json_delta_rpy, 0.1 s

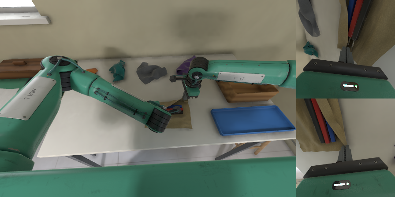R 524 -224 42, 7 0 -100, 100 6 7, 2. L 460 -40 25, 64 6 -76, -76 -5 -64, 2. Head -3 53. Camera 129 -5 571, 60 -3 -80, -5 -100 0

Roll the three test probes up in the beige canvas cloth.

{"right": {"grip": 0.00}, "left": {"position": {"x": -0.3, "y": -0.3, "z": -0.4}, "grip": 0.00}}
